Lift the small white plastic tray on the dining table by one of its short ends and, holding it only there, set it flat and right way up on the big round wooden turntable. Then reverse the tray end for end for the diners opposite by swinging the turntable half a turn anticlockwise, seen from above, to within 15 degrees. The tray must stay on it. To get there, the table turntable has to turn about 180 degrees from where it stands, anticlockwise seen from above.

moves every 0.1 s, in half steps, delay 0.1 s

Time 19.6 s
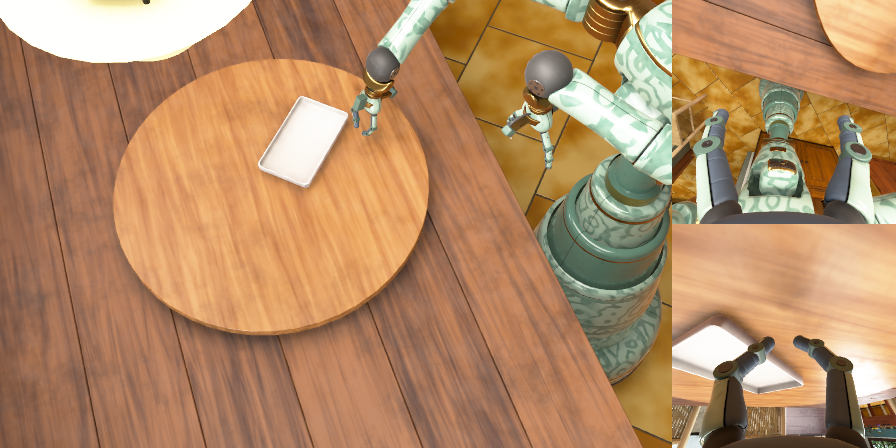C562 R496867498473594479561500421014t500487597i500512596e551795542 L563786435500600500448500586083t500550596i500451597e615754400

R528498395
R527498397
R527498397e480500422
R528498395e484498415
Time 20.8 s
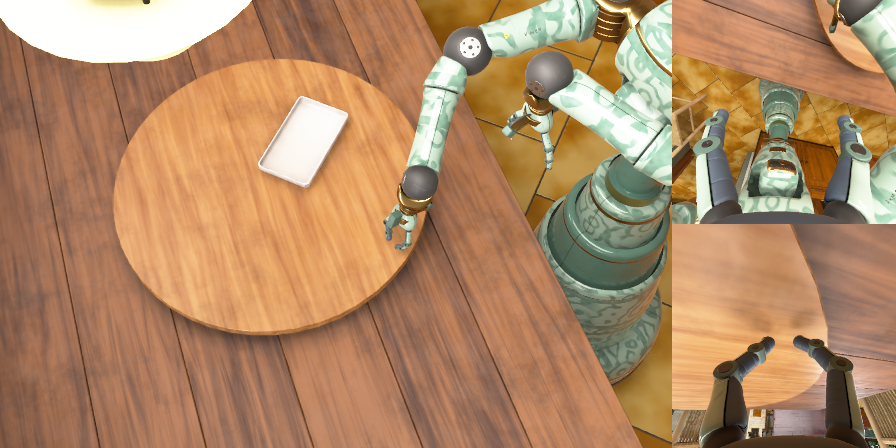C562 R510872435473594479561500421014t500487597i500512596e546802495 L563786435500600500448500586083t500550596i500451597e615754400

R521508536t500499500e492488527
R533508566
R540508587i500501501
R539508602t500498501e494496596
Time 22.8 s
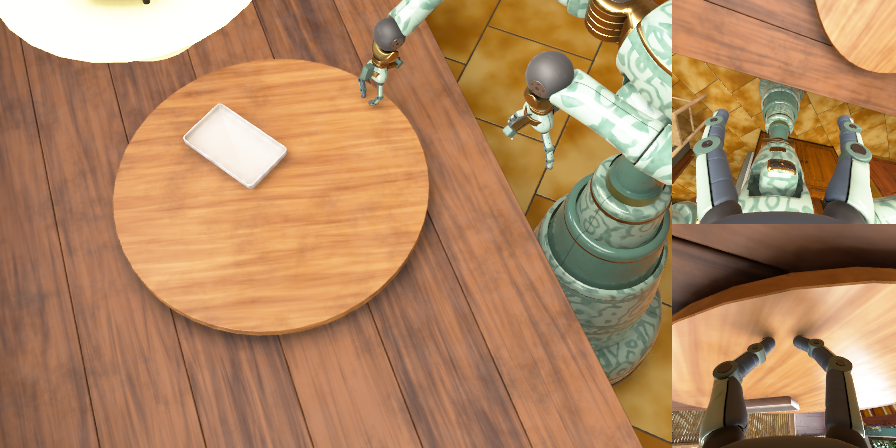C562 R497873527473594479561500421014t500487596i500512597e559799554 L564786435500600500448500586083t500550596i500451597e614754400

R464508534
R486504516i500505501
R500496506
R506478502t500496501
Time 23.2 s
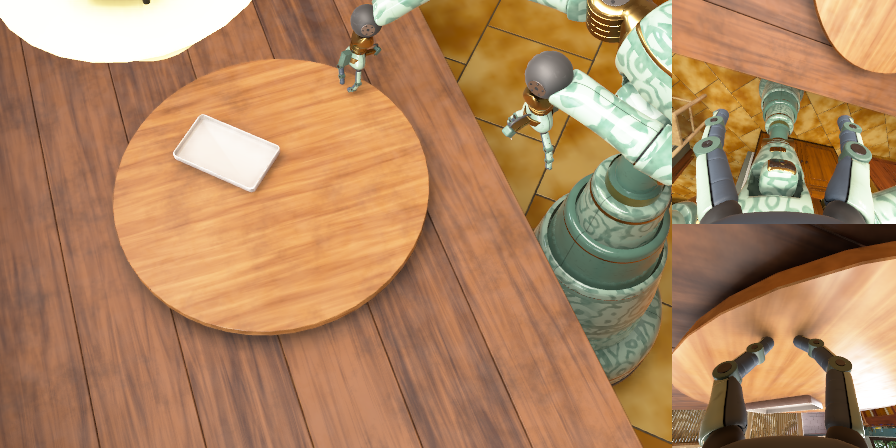C562 R487873535473594479561500421015t500486597i500513597e555803548 L563786435500600500448500586083t500550596i500451597e614754400

R506464502i500501500
R506470500t500502499i500497499
Rt500504499
hold
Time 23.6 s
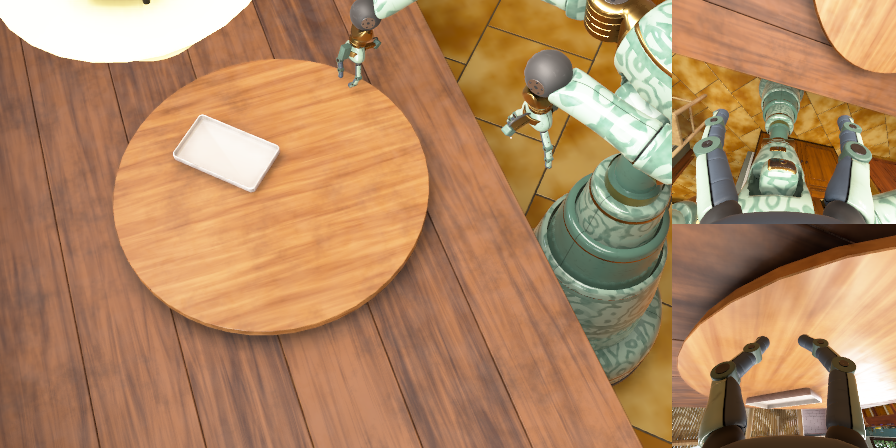C562 R488869535473594479561500421022t500483598i500516597e556800550 L563786435500600500448500586083t500550596i500451597e615754400

Rt500502499i500498500
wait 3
R503496497
hold
hold
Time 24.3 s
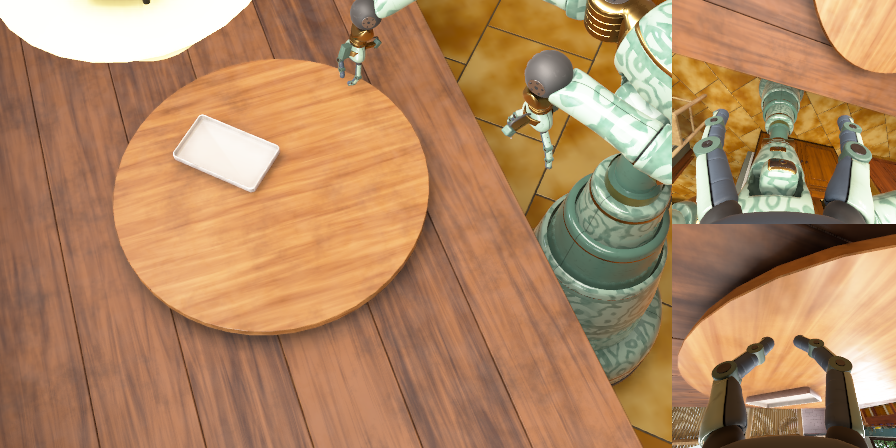C562 R488868535473594479561500421015t500487596i500513597e556800551 L563786435500600500448500586083t500550596i500451597e615754400

hold
R511488498t500488500i500512500
R523476496t500476500i500524500
R537460492t500469500i500534500
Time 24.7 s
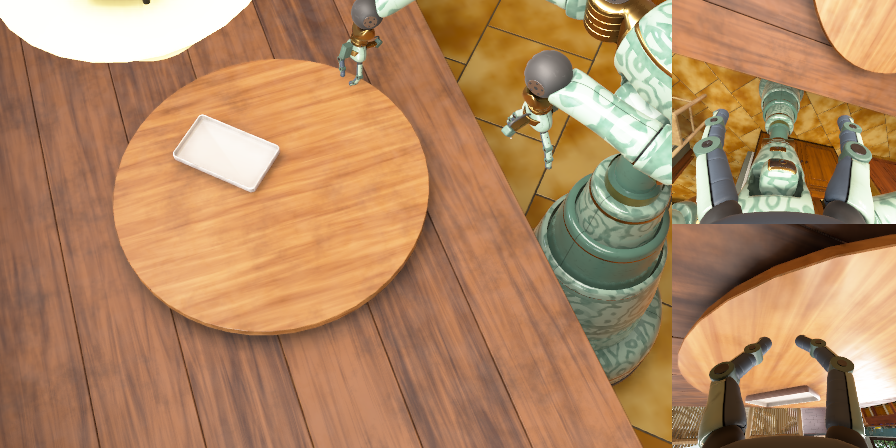C562 R489867535473594479561500421025t500481597i500517597e557799551 L563786435501600500448500586083t500550596i500451597e615754400

R546446491t500474499i500528499
R550440491
R548444490
R540456491t500498500
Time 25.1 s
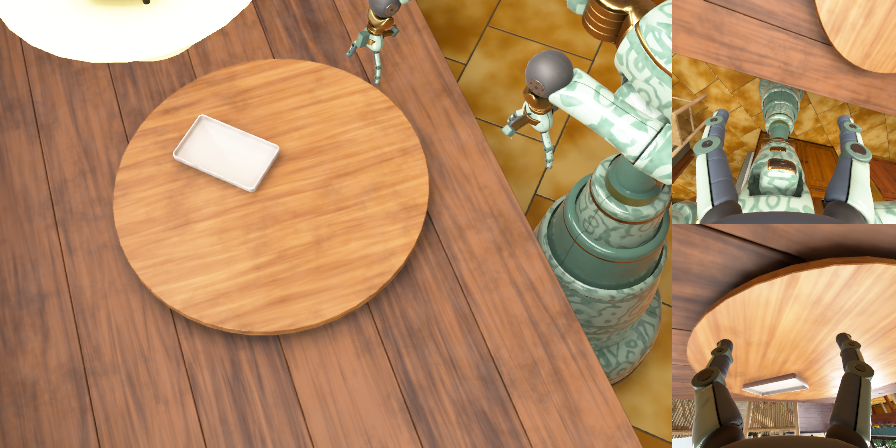C562 R499854533473594479561500421083t500451596i500548597e568795563 L563786435500600500448500586083t500550596i500451597e615754400

R525470495
R514484497
R507494498
hold
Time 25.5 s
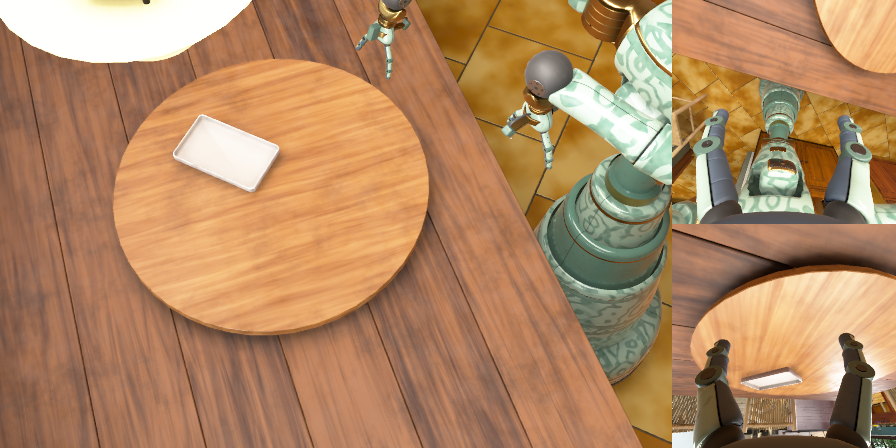C562 R503851532473594479561500421083t500450596i500549597e571795566 L563786435501600500448500586083t500550596i500451597e615754400

hold
hold
hold
hold
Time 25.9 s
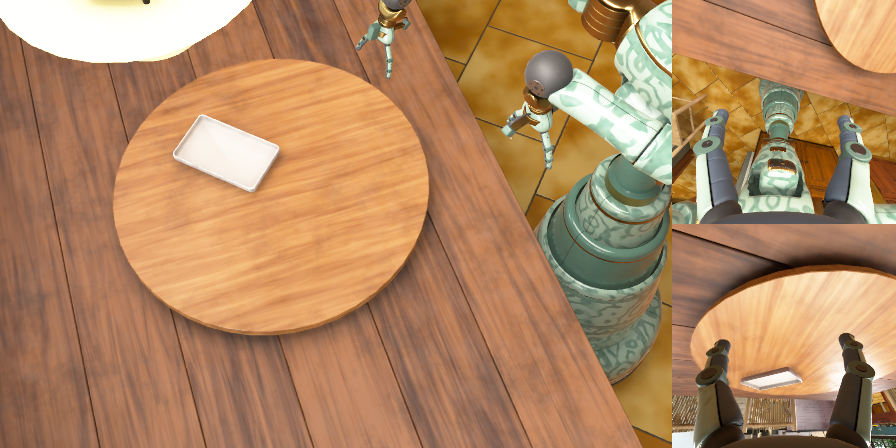C562 R503851532473594479561500421083t500450596i500549597e571795566 L563786435500600500448500586083t500550596i500451597e615754400

hold
hold
hold
hold
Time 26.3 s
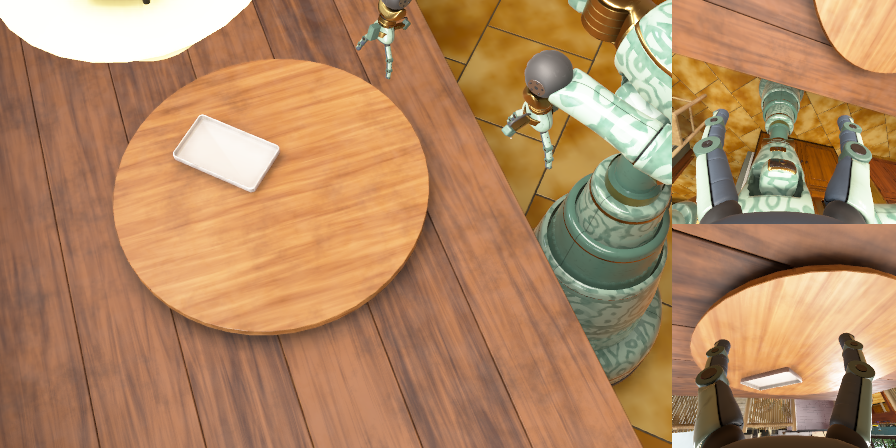C562 R503851532473594479561500421083t500450596i500549597e571795566 L563786435500600500448500586083t500550596i500451597e615754400

done
